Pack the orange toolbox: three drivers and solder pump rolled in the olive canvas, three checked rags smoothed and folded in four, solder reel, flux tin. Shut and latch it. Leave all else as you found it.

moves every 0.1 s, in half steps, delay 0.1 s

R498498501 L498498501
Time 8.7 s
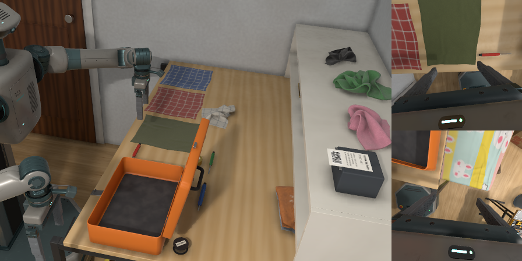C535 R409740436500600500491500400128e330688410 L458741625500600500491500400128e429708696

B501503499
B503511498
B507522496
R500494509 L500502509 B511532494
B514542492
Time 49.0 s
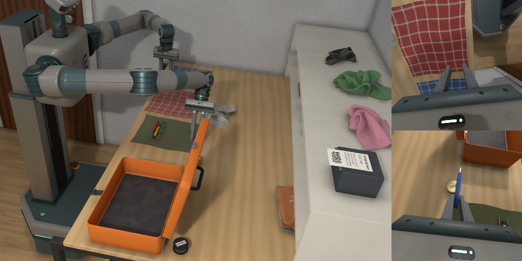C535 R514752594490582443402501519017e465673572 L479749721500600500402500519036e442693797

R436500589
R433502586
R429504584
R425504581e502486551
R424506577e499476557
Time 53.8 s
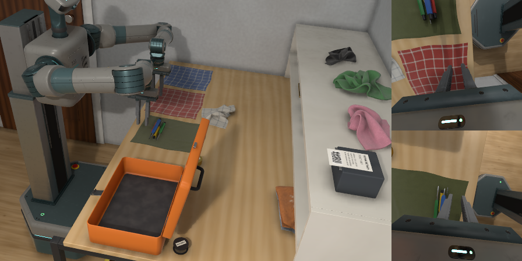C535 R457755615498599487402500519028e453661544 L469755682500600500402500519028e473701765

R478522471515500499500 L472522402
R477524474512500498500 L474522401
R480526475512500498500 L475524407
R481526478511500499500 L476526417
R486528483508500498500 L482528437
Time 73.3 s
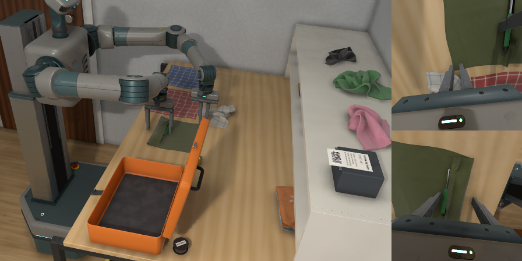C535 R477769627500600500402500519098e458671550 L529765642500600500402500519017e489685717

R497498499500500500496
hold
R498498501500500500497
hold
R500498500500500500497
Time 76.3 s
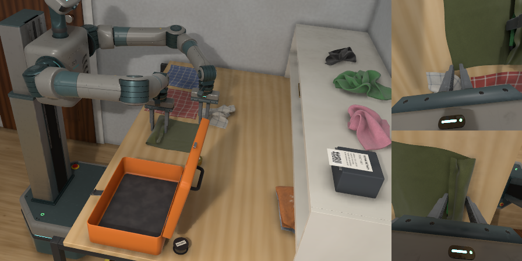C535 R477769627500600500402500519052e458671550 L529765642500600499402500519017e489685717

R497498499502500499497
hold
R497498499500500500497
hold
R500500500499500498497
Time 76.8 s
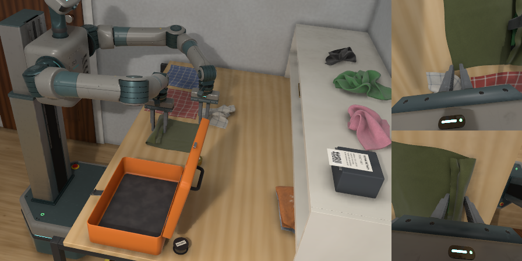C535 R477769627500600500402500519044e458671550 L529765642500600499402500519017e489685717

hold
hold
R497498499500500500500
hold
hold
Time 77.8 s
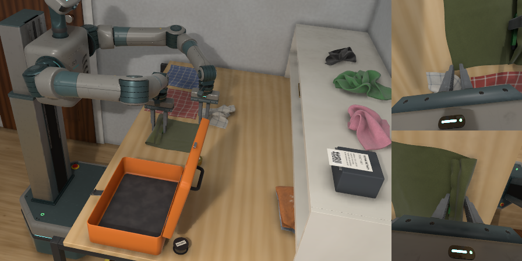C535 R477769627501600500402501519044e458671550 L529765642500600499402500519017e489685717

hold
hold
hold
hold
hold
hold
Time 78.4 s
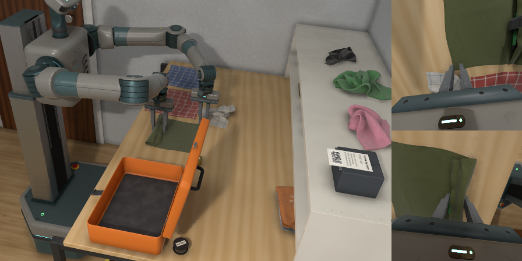C535 R477769627501600500402501519044e458671550 L529765642500600499402500519017e489685717

hold
hold
hold
hold
hold
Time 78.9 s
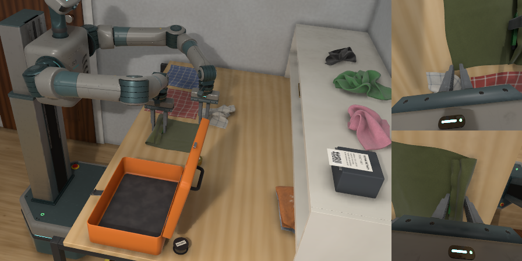C535 R477769627501600500402501519044e458671550 L529765642500600499402500519017e489685717

hold
hold
hold
hold
hold
hold
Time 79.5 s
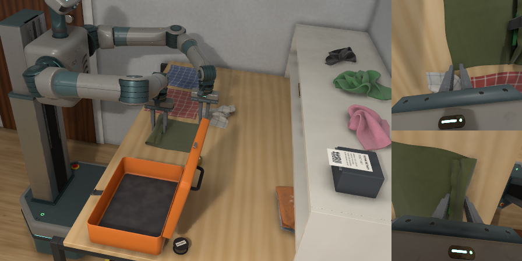C535 R477769627501600500402501519044e458671550 L529765642500600499402500519017e489685717

hold
hold
hold
hold
hold
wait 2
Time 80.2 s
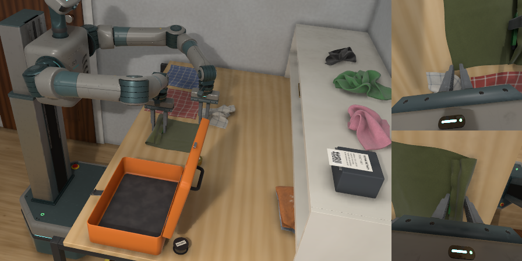C535 R477769627501600500402501519044e458671550 L529765642500600499402500519017e489685717

hold
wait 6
R498498501500500500508
hold
hold
hold
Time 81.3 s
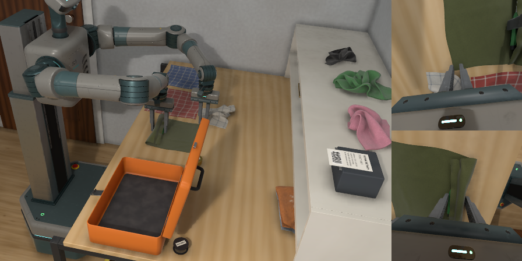C535 R477769627501600500402500519052e458671550 L529765642500600499402500519017e489685717

hold
hold
hold
hold
hold
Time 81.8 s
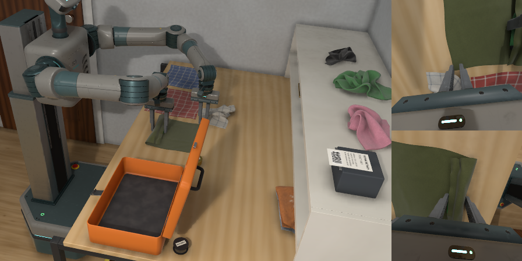C535 R477769627500600500402500519052e458671550 L529765642500600499402500519017e489685717

hold
R497490499
R497480499
R499464498
R500454500
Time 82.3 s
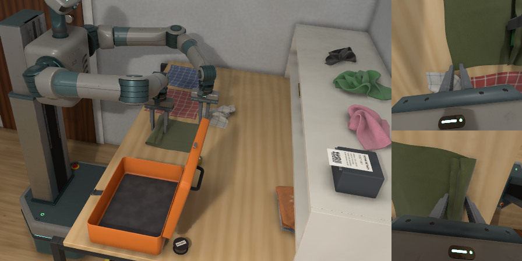C535 R477766627501600500402500519052e457669549 L529765642500600499402500519017e489685717

R500448500
R497450499
R497456499
R498466501499500503500
R499480498
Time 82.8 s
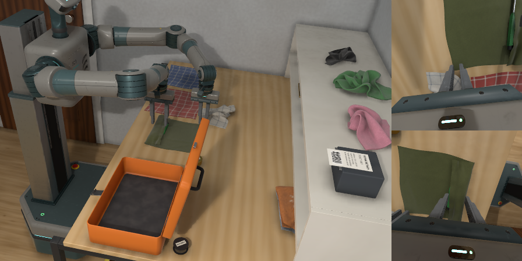C535 R477756627500600500402500519052e455664548 L529765642500600499402500519017e489685717

R500490500
hold
hold
R505498493500500500467
R517496484
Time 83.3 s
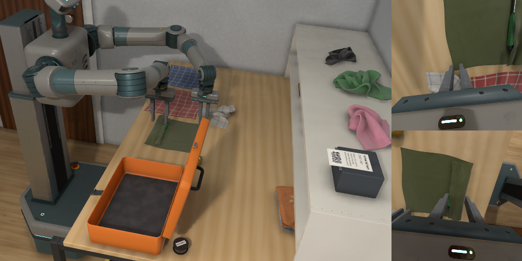C535 R477755626499600500402499519028e455663548 L529765642500600499402500519017e489685717

R537496467501500497500e491504480 L499500498
R553496451e488508470
R570494435e486510466
R578496429e487512468 L497498499502500499500
R581498427e490518473 L497500499
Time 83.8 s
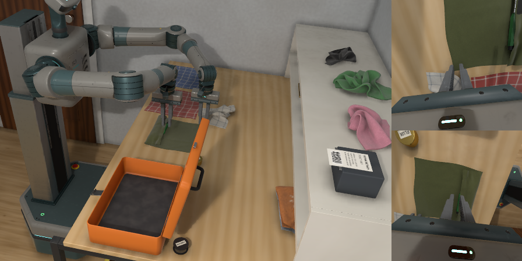C535 R489755616500600501402500519019e453664542 L529765642500600500402500519017e490685716

R582502429
R583508430
R584516432 L497498499
R583522435
R579526440 L499500498
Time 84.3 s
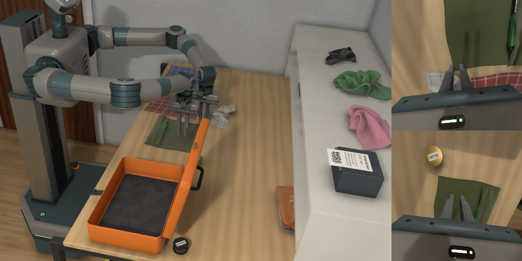C535 R508757601500600501402500519019e452670539 L529765641500600500402500519017e490685716

R563528453 L499502498
R548530467 L499504498
R529532482 L499506498
R516532491 L499506498
R505528497 L499508498
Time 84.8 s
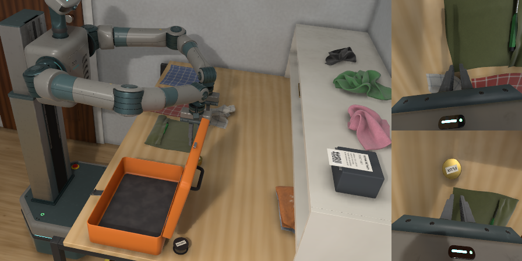C535 R518765594500600500402500519019e454677540 L529767641500600500402500519017e490686715

R502522499 L497510499
R500516500 L498512501
R498514501 L498510501
R498510501 L498508501
R498506501
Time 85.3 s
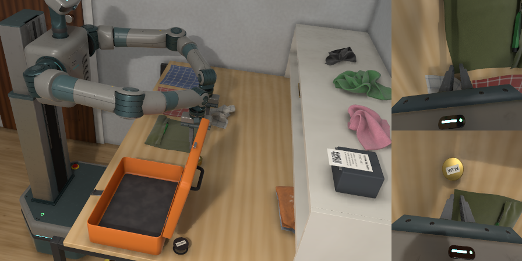C535 R518769593500600500402500519019e455679540 L529769640500600500402500519017e490687715

L498502501
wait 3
R496500500 L496498502
hold
R496500500 L496498500
hold
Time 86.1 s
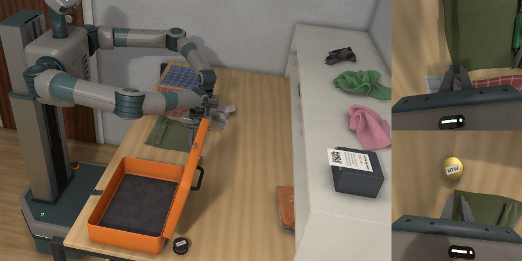C535 R518769593500600500402500519019e455679540 L529769641500600500402500519017e490688715

hold
R498500501
L498500501
R498502501
hold
R498502501500500500497 L498502501
R498502501500500500509
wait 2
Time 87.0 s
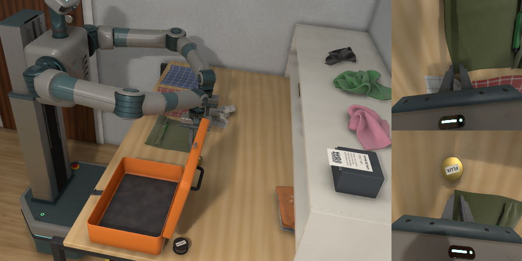C535 R518769594501600500402500519018e455680540 L529769641500600500402500519017e490688715

hold
hold
R498502501500500500491 L498500501498500501491
R498502501500500500491 L498500501498500501491
R497502499500500500495 L498502501500500500495
hold
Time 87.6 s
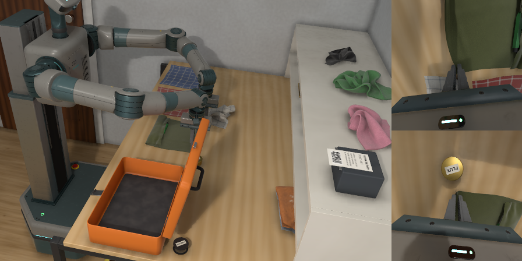C535 R518769594501600500402500519002e455680540 L529769641500600500402500519000e490688715

hold
L496500502
hold
hold
L498502501
hold
R497504499
hold
R497502499
hold
R497504499 L498500501
hold
L498502501
R497502499
hold
R497504499
L498500501
hold
hold
R497502499 L498502501
hold
hold
R497504499
hold
L498500501
hold
L498502501
hold
R497502499
L498500501
R497504499
L498502501
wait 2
L498500501
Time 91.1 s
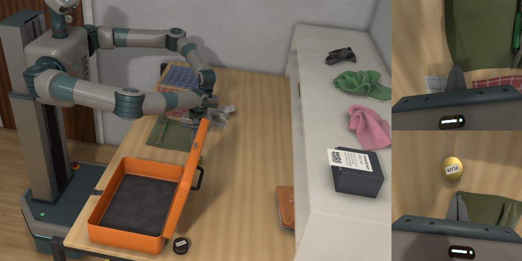C535 R518769594501600500402501519002e455680540 L529769641500600500402500519000e490688715

hold
L498502501
hold
R497502499
hold
R497504499
L498500501
hold
hold
L498502501
hold
R497502499
hold
hold
hold
L496496502
L495492503
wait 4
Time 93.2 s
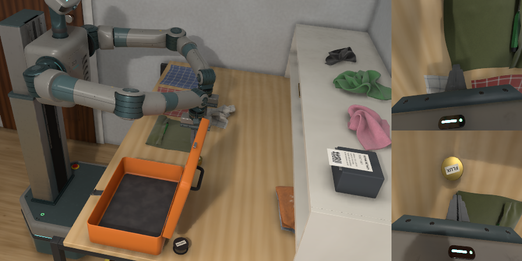C535 R518769594501600500402501519002e455680540 L529769641500600500402500519000e490688716

L495498498500500500528
L493496499
L488498499
L489498501
L491502500
L496504500
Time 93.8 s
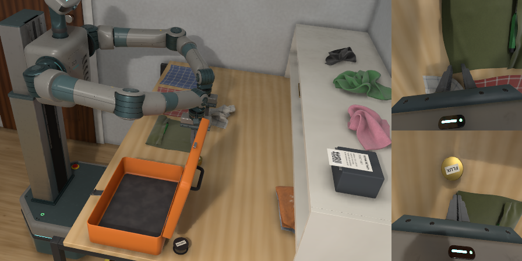C535 R518769594501600500402501519002e455680540 L527769641500600500402500519028e490687716

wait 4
L498500501
L498502501
hold
L498502501
hold
hold
L498502501498500501490
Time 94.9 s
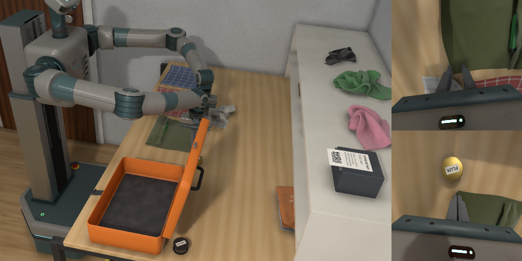C535 R518769594501600500402501519002e455680540 L527769641500600500402500519028e490688716

L498504501499500503490
L498504501501500502491
L498502501500500500491
L498502501500500500495
L498504501
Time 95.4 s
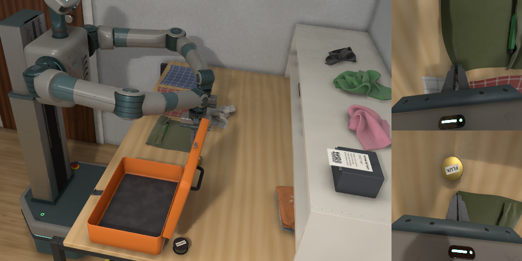C535 R518769594501600500402501519002e455680540 L527769641500600500402500519002e490688716

hold
L498502501
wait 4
R496498500 L498498501
R494492501 L496492502
R489480501498500501500 L492478502
R486464503 L490464503
